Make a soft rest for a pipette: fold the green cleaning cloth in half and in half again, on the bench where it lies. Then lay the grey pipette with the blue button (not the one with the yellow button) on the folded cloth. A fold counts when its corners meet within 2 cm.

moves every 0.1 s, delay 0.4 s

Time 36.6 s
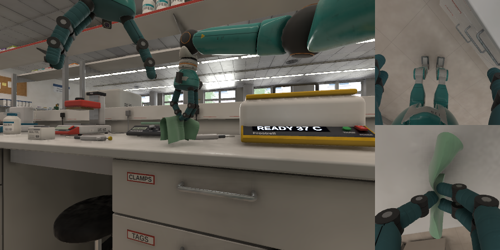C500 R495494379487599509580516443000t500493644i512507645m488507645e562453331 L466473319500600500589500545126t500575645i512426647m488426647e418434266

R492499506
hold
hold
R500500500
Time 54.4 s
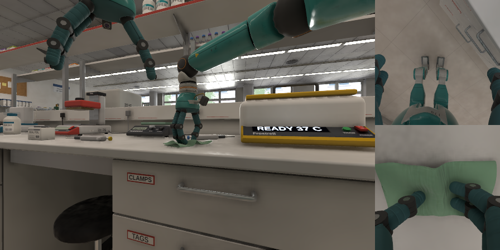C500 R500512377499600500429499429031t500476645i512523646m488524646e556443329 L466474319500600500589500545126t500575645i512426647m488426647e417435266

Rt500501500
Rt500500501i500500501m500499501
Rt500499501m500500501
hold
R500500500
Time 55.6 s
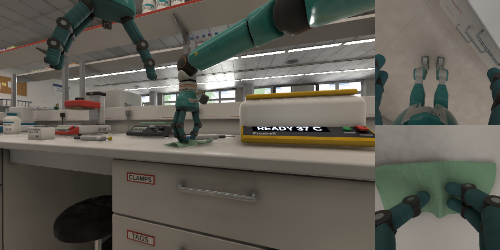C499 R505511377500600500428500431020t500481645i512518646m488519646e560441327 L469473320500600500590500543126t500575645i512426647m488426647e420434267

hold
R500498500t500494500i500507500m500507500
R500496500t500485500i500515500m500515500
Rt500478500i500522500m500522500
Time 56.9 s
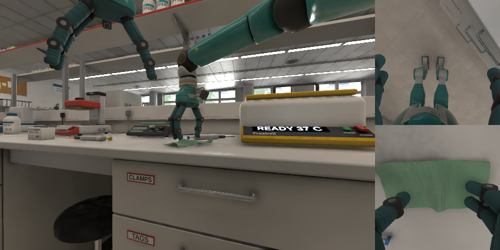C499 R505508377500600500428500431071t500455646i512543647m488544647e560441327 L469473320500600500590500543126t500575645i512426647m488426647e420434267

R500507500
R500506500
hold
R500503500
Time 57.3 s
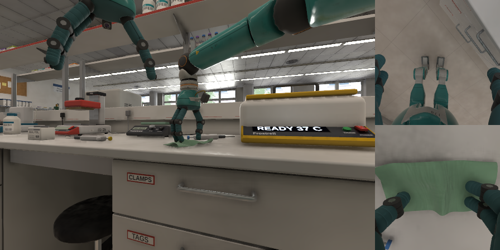C499 R505510378500600500428500431071t500455646i512543647m488544647e560442328 L469473320500600500590500543126t500575645i512426647m488426647e420434267

hold
hold
hold
Rt500494500i500507500m500507500
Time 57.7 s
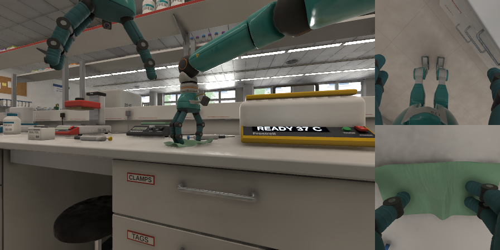C500 R501512378499600500429499429071t500455646i512543647m488543647e556443328 L466474319500600500589500545126t500575645i512426647m488426647e417435266

R500503500t500493500i500508500m500508500
Rt500493500i500508500m500508500
Ri500506500m500506500
Rt500496499
Rt500497499
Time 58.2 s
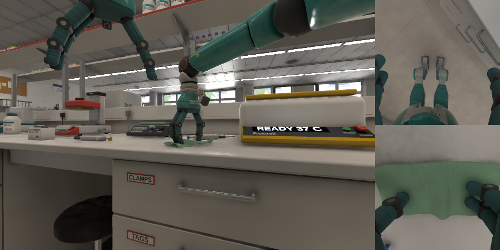C500 R501512378499600500429499429075t500453646i512546647m488545647e556443329 L466474319500600500589500545126t500575645i512426647m488426647e417435266

hold
Rt500499500i500502500
Rt500504500i500499500m500499500
Rt500509500i500495500m500495500
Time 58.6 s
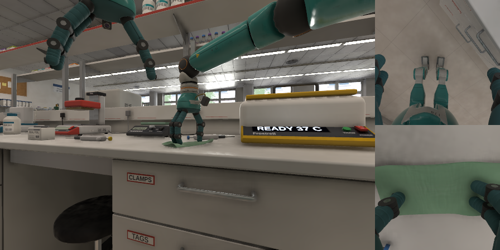C500 R501512378499600500429499430085t500448645i512550647m488550647e556443329 L466474319500600500589500545126t500575645i512426647m488426647e417435266

R500503499500500500500t500510500i500494500m500494500
hold
Ri500495500m500495500
Rt500503500m500495500
Rt500504500i500495500
Rt500506500i500493500m500493500
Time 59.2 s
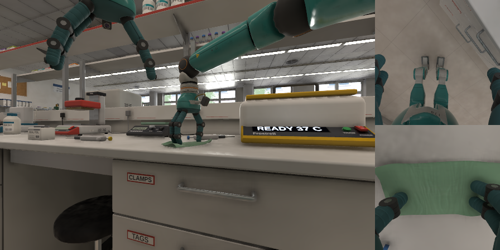C499 R505512378499600500428499431078t500454645i512549646m488549646e561443328 L469473320500600500590500543126t500575645i512426647m488426647e420434267

Rt500506500i500493500m500493500
Rt500506500i500493500m500493500
Rt500506500i500493500m500493500
Rt500506500i500494500m500494500
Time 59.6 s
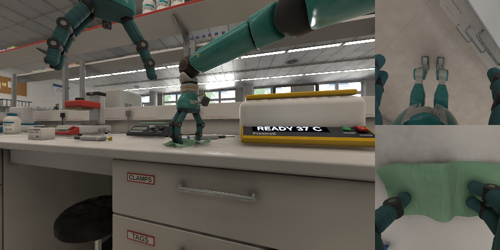C499 R505512378498600500428498431070t500458645i512545646m488545646e561443328 L469473320500600500590500543126t500575645i512426647m488426647e420434267

R501502501t500503500i500495500m500495500
Rt500502500
Ri500497500m500497500
hold
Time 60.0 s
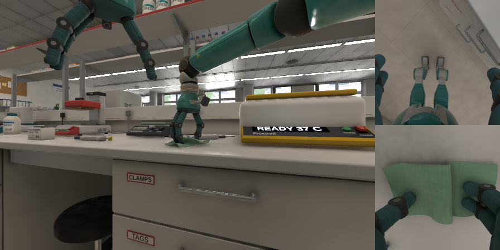C500 R501512378498600500429498430059t500464645i512540646m488539646e557443329 L466474319500600500589500545126t500575645i512426647m488426647e417435266

Rt500503500i500496500m500496500
Rt500505499i500495500m500495500
Rt500505499i500495500m500495500
Rt500505499i500495500m500495500
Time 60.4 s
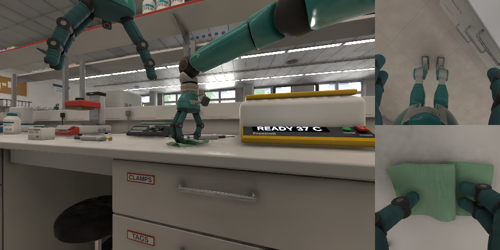C499 R505512378498600500428499431050t500468645i512535646m488535646e561443328 L469473320500600500590500543126t500575645i512426647m488426647e420434267

Rt500504500i500495500m500495500
Rt500504500i500495500
Rt500504500i500495500m500496500
Rt500504500i500495500m500496500
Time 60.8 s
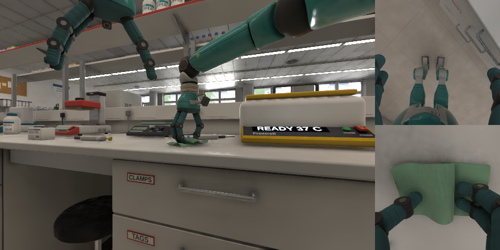C499 R505512378498600500428499431041t500472644i512531646m488530646e561443328 L469473320500600500590500543126t500575645i512426647m488426647e420434267

Rm500496500
Ri500497500
hold
hold
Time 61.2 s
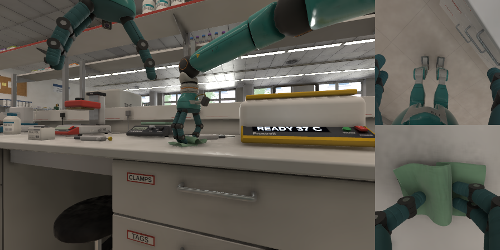C499 R505512378498600500428499431032t500477644i512526646m488526646e561443328 L469473320500600500590500543126t500575645i512426647m488426647e420434267

Rt500499501i500500501
Rt500497501i500501501m500501501
Rt500490501i500508501m500508501
Rt500482501i500516501m500516501
Rt500480501i500519501m500519501
Rt500483500i500517500m500517500
Rt500488500i500514500m500513500
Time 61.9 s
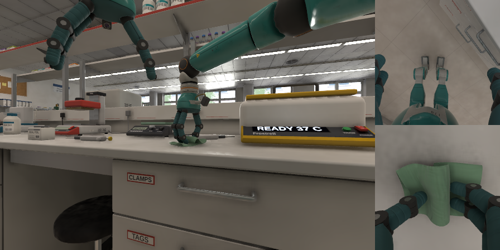C499 R505512378499600500428499431029t500477645i512524646m488524646e561443328 L469473320500600500590500543126t500575645i512426647m488426647e420434267

Rt500492499i500510499m500510499
Ri500507500
Rt500502500i500499500m500499500
Rt500508500i500492500m500492500
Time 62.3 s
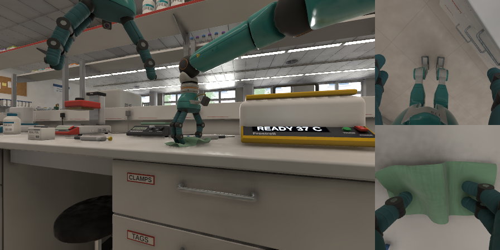C500 R501512378499600500429499430067t500456646i512541647m488541646e557443329 L466474319500600500589500545126t500575645i512426647m488426647e417435266

Rt500510500i500491500m500490500
hold
Rt500505500i500494500m500494500
Rt500503500i500495500
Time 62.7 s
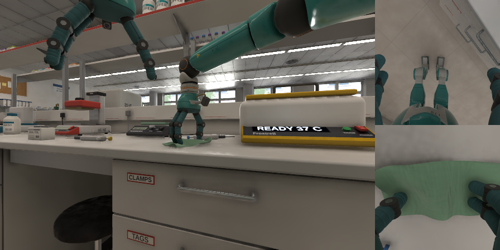C500 R501512378499600500429499430077t500452645i512547646m488547646e557443329 L466474319500600500589500545126t500575645i512426647m488426647e417435266

hold
Ri500497500m500497500
hold
R500499500m500498501
R500495500m500499501
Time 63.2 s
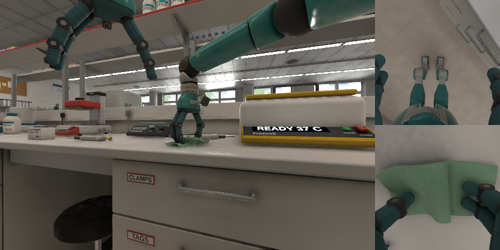C499 R505512378499600500428499431059t500462645i512538646m488538646e561443328 L469473320500600500590500543126t500575645i512426647m488426647e420434267

R500491500
R500487500t500498500i500502500m500503500
R500491500t500493501i500507501m500507500
Rm500507500
R500500500t500496500
Ri500502500
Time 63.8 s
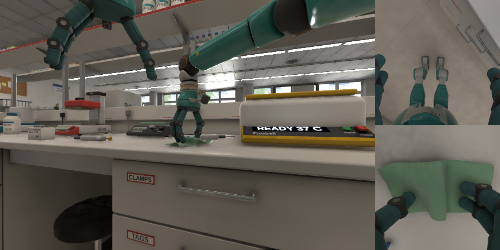C499 R505511378499600500428499431056t500462645i512536646m488536647e560442328 L469473320500600500590500543126t500575645i512426647m488426647e420434267

R500499500t500502500i500497500m500497500
R500496500t500511500i500489500m500489500
R499492499t500512500i500488500m500488500
R497492498t500512500i500488500m500488500
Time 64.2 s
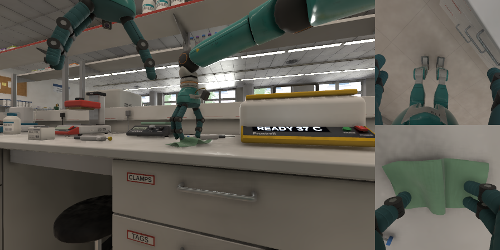C499 R505508378499600500428499431068t500456646i512542647m488542647e560441327 L469473320500600500590500543126t500575645i512426647m488426647e420434267

R497494497t500512500i500487500m500488500
R498497497t500512500i500487500m500488500
Rt500505499i500496499m500496499
Rt500502500i500497500m500498500
